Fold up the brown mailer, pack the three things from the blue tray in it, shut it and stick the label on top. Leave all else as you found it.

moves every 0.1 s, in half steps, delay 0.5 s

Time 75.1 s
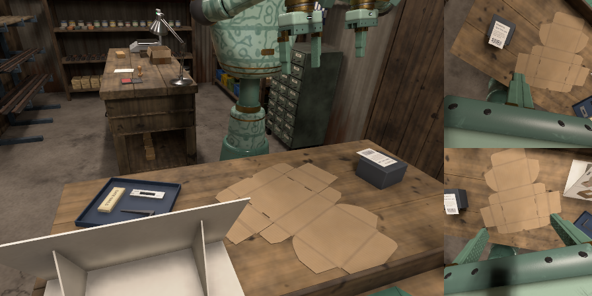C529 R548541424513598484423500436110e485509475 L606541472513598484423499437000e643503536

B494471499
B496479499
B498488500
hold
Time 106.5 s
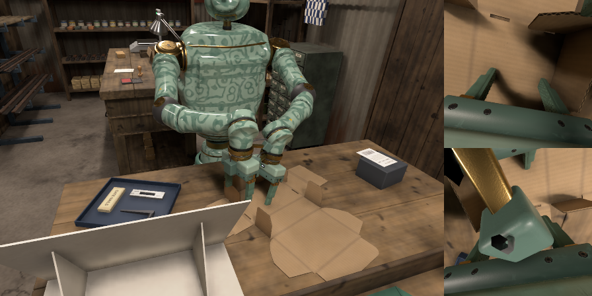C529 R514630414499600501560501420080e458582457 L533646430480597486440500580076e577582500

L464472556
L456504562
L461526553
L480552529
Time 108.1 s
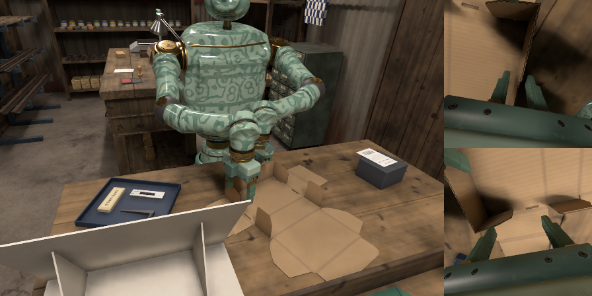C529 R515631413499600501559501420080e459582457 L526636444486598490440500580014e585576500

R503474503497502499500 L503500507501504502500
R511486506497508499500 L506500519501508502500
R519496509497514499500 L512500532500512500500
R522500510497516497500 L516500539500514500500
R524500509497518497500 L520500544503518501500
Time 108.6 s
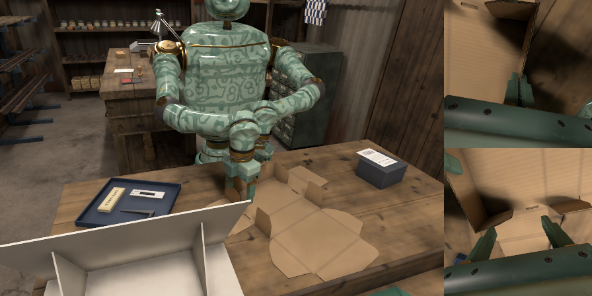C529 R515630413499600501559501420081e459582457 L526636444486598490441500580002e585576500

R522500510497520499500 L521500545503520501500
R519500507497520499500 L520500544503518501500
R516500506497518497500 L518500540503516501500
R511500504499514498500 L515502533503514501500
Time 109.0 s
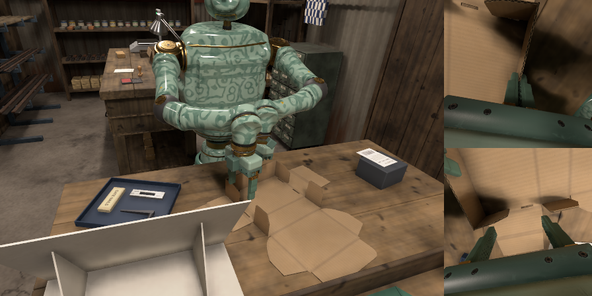C529 R517627413500600499555499416081e459580457 L528636447486598490445501584002e589576502

R506500504499510498500 L511502524500510500500
L506500513
R500500500498502501500 L500500504503500501500
R500500500 L498500501
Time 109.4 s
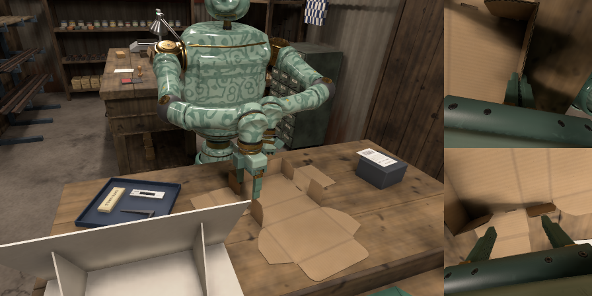C529 R522627415501600497542496410081e461581457 L532636456484598492457500590002e597577506

R501500502500500500500
R501502497
R508520474495500498500
R517544455489498496500
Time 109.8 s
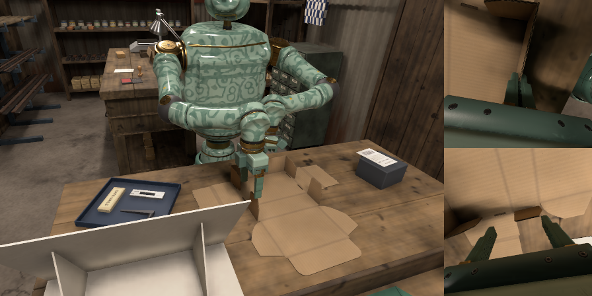C529 R523627416502600495535495407081e462581457 L535636461484598493464501593002e601578508

R514574467
R502584495
R494538516500500500500
R491478524503500501500
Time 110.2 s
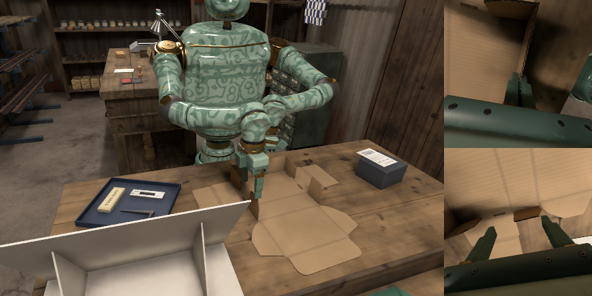C529 R524627415502600495535495406081e462581457 L535636461484598494464500593002e601578508

R487450530505500502500
R486454537505500502500
R483462545508500503500
R481470550508500503500
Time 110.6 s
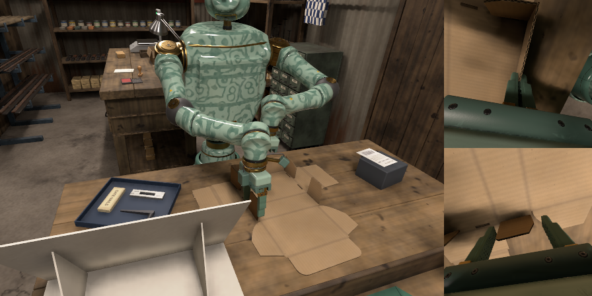C529 R526641409503600491536490407081e467585460 L535636461484598494464500593002e601578508

R482480552508500503500
R480492553509498505500
R481502550508498503500 L503500497
R481512546
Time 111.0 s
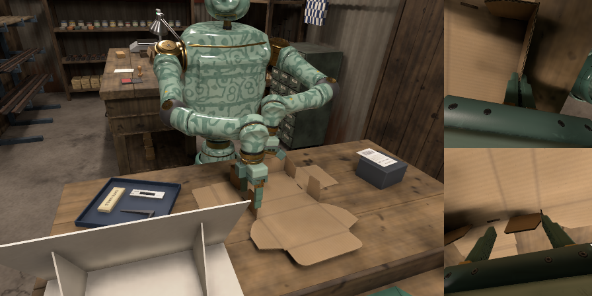C529 R524634415503600493536493407081e462585459 L535636462483598495465499594002e601578508

R487516530
hold
R497516503
hold
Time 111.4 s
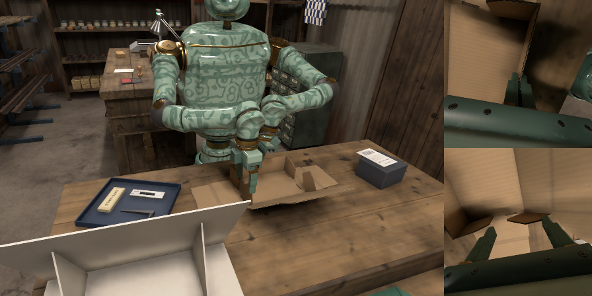C529 R520629425501600497536497407081e455585458 L534636462483598495465498594002e601578508

R497516503506502504481
R496518506506504504500
R495520509506504504500
R492520517e496516506
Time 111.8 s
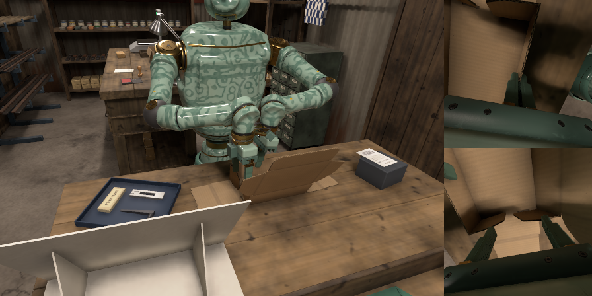C529 R518628431502600497536497407081e450586458 L534636462483598495465499594002e601578508

R490526522505502502500
R496526515504502494500
R503526507505500487500
R509526505508500483500
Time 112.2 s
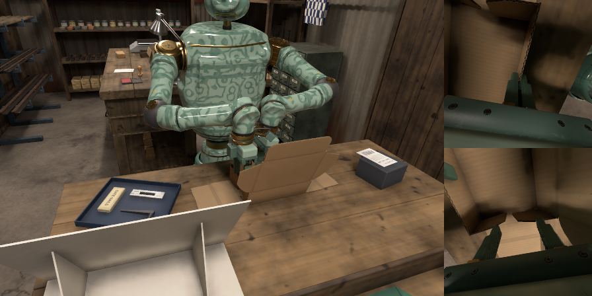C529 R518629432501600498535497406062e450586458 L534636462483598495465499594002e601578508

R511528506508500483504
R514530507508500483500
R513530505509500485500
hold
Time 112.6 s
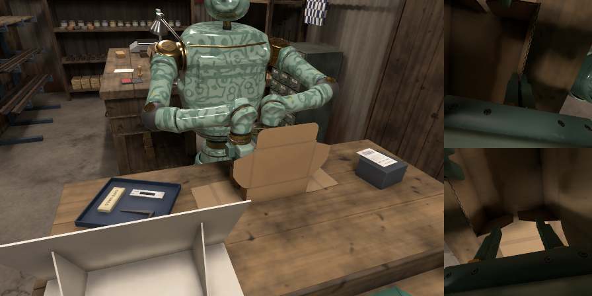C529 R517630436503600498534497406061e447589459 L534636462483598495465499594002e601578508

R503528503
hold
hold
hold
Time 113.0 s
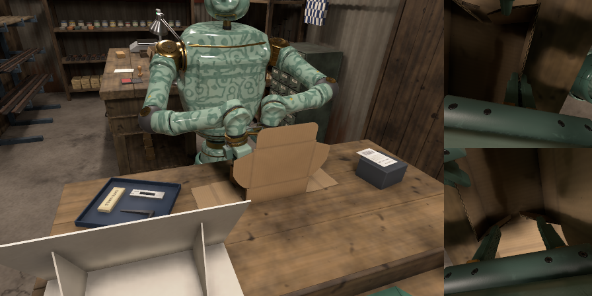C529 R519631436517599502534496406065e444592461 L534636462483598495465499594002e601578508

hold
R502526499497500499503
R504526498496500500506
R503526497496500500500
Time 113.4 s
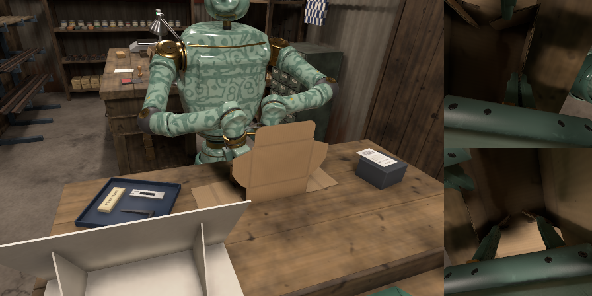C529 R520631437521598505534498406065e443593462 L535636462483598495465498594003e601578508

R501526497496500502500
hold
R499526498496500502500
hold
hold
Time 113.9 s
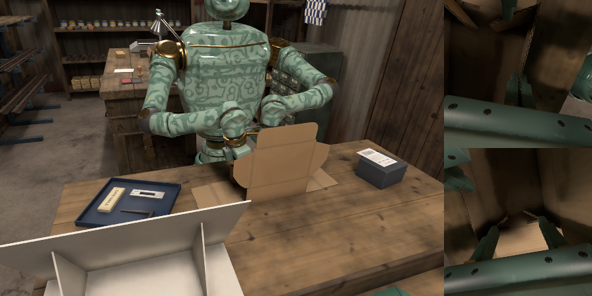C529 R520631437522598504534496406071e443594462 L534636462483598495465499594003e601578508

L502500499497498499521
hold
hold
hold
L501494497500496500500
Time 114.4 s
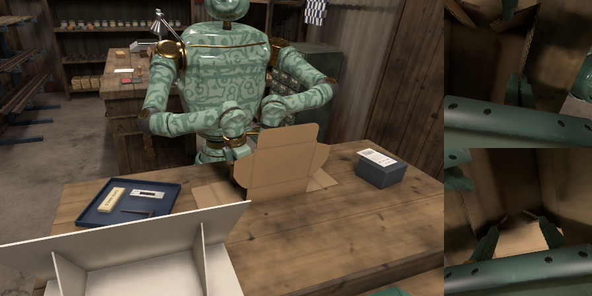C529 R520631436522597503534495406071e443594462 L535636462483598495465498594003e601578508

L512466501504478498500
L528440505505460498500
L560452512505452498500
L588482519507450497500
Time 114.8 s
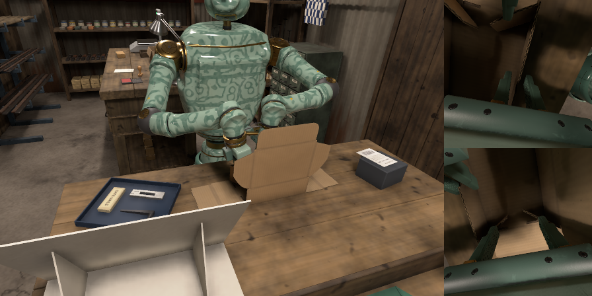C529 R520631436522597503534495406071e443594462 L535636462483598494464500593024e601578508

L603498523507450497500
L605500522508450498500
L605500522508450498500
L604502521507448497476
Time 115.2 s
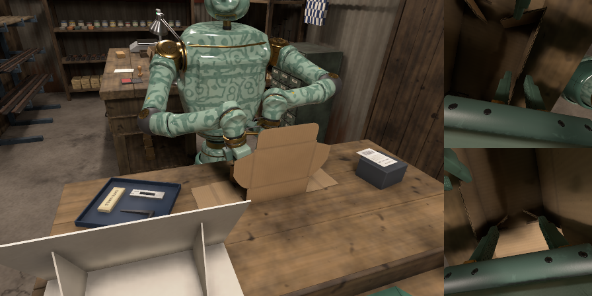C529 R520631436522597503534495406071e443594462 L537629462485599493450499587024e604572508

L601510515507446497500
L599520505507446497500
L597532495507442497500
L595542487507438497500
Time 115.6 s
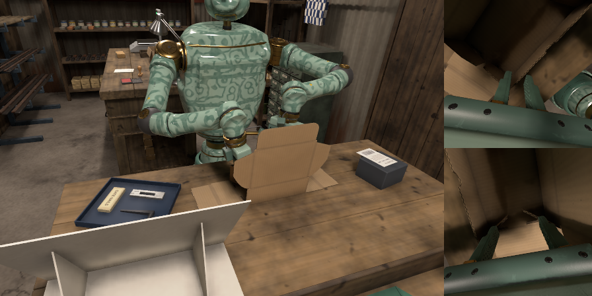C529 R520631436522597503534495406071e443594462 L555627466490599493425497566024e617567518

L595546483507438497500
L591548483507440497500
L573556486505452498500
L549560491503468497500
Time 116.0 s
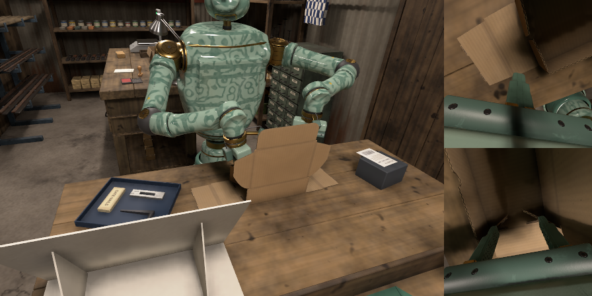C529 R520631436522597503534495406071e443594462 L577628470494600494405496532000e627565529

L523544494501484497500
L507526497
L501516497500500500500
L499512498
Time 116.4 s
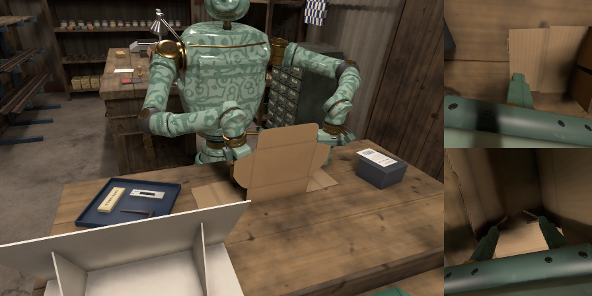C529 R520631436522597503534495406071e443594462 L600638468498600499402498482000e628567533

L499512498
hold
hold
L493508494
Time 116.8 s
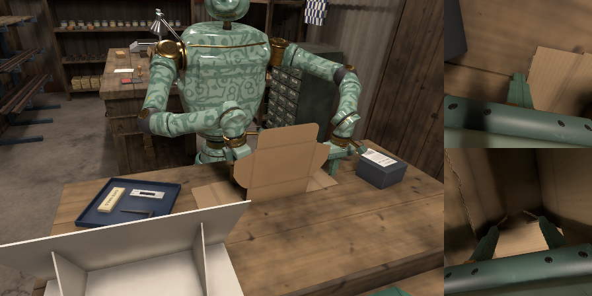C529 R520631436522597503534495406071e443594462 L606647467500600500406500467000e627571532

L488502492
L483502492
L486502493
L491502495
L494500496
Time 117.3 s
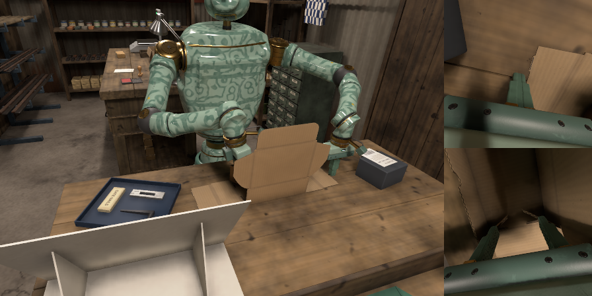C529 R520631436522597503534495406071e443594462 L606647467500600500406500466000e627571532

L493494494496500511500
L491486495494500520500
L489478496490500527500
L487474495490502531500
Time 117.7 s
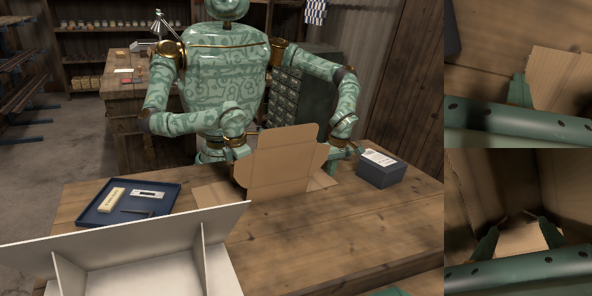C529 R520631436522597503534495406071e443594462 L605647466500600500406500466000e626571531

L481472493487502534500
L476470491486502537500
L471470489488502536500
L466476487489500534500
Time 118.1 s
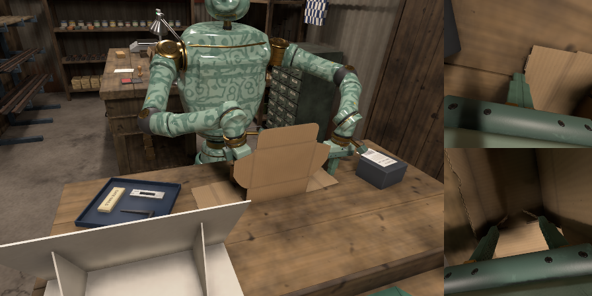C529 R520631436522597503534495406071e443594462 L605645466492600498406491466000e628571533

L457482482488500532500
L453488480489500529500
L455494479490500527500
L462504480493500523500
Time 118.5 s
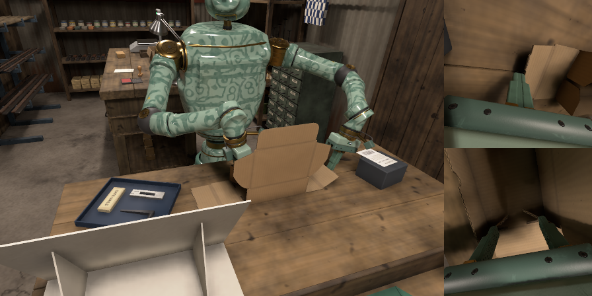C529 R520631436522598503534495406071e443594462 L602639465468594489411466468000e631572540

L475522483495502513500
L484536483498502505500
L498542486500500500500
L505540487501500497500
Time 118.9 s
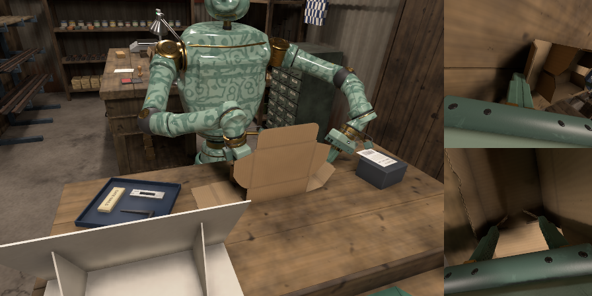C529 R520631436522597503534495406071e443594462 L594635462449584482421446472000e631575542

L505528491
hold
hold
hold
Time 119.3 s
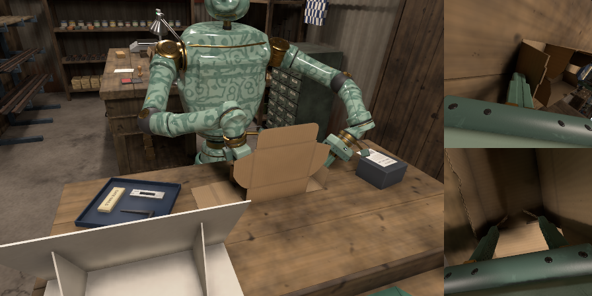C529 R520631436522597503534495406071e443594462 L590640459442579480426439473000e629580540

hold
hold
hold
L501502497
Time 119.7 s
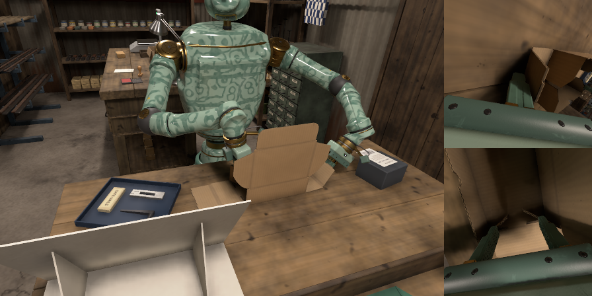C529 R520631436522597503534495406071e443594462 L591644458443580480425440473000e627582538

hold
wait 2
L490476493489492496500
L481452487481484491524
L473444484473478490500e526472537
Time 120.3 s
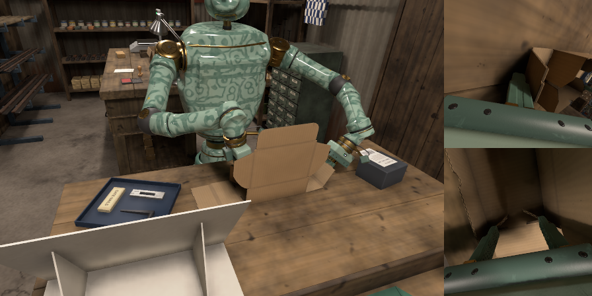C529 R520631436522597503534495406071e443594462 L591645458443580480425440473000e627582538

L462452480473478493538
L455472479472478491500
L452486478473478490510
L449492479473480490500
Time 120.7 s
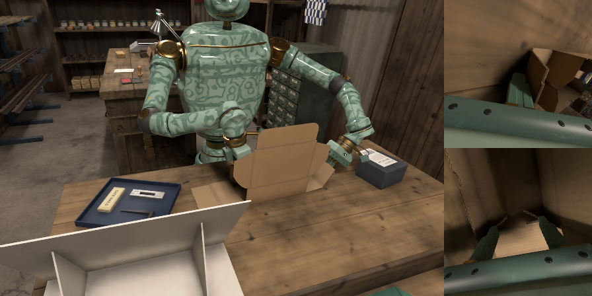C529 R520631436522597503534495406071e443594462 L590643457444580477425440473000e628582540

L446494478476480487504
L449494479483484481500
L453494480489488476500
L457502482499494470500
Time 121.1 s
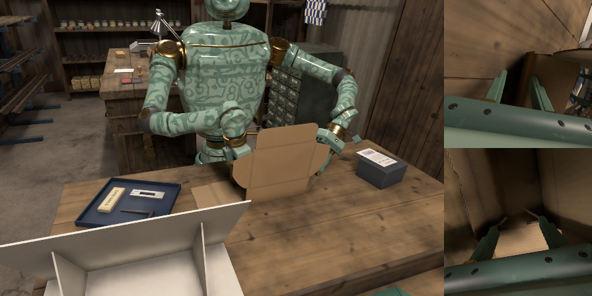C529 R520631436522597503534495406071e443594462 L584633454456576452425440473040e632577546

L465508485510498465503
L478512490514500463500
L490516493514500463500
L496524495516500464500
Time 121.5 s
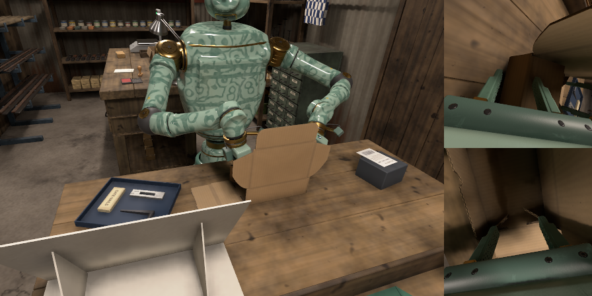C529 R520631436522597503534495406071e443594462 L574630450472570434422443472054e630582544

L498532496519500465495e464492446
L502540499519500465500
L509544500518500468488
L509544505513500481500
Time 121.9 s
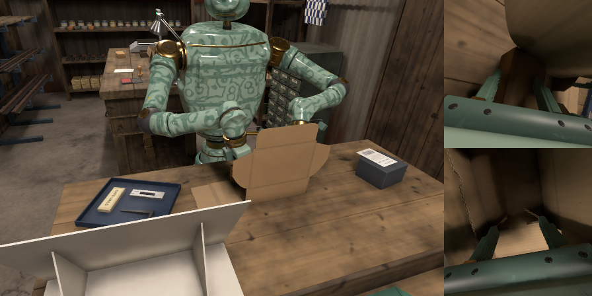C529 R520631436522597503534496406071e443594462 L566631447491576436412464469057e623584533

L506544508509500496497
L510528508
L513512505502500499487
L515504504
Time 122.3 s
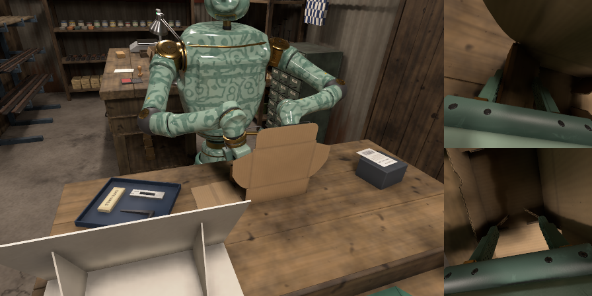C529 R520631436522597504533496406071e443594462 L565636447511583445406490467052e615583522

L514502502500500500497
hold
hold
hold
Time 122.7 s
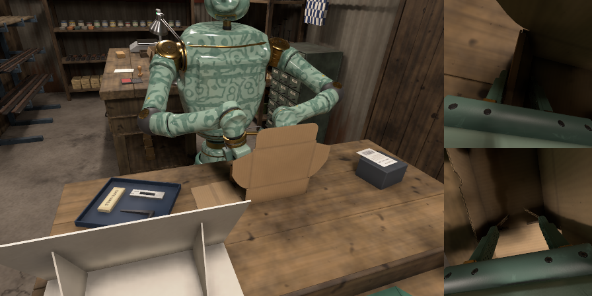C529 R520631436522597504533496406071e443594462 L567643449517585450406500467037e613585521

L504500498502500499486
hold
hold
hold
